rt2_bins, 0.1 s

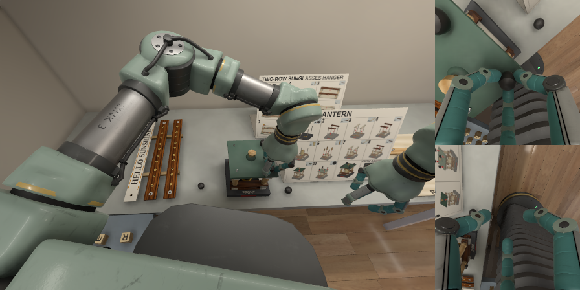R 319 -352 999, -1 0 -100, -99 13 1, 53, tips 0 -35 147, 30 17 147, -30 17 147. L 399 -127 976, -1 -1 -100, -9 -100 1, 21, tips 0 19 146, 16 -9 146, -17 -8 146. Base. Head 8 50. Camera 101 7 1430, 63 9 -77, 14 -99 0

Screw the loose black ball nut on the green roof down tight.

0 128 128 128 128 128 128 159 128 128 128 128 128 128 128 128 128 128 128 128 128 128 84 244 128 127 127 128 128 128 128 128 128 128 128 128 128 128
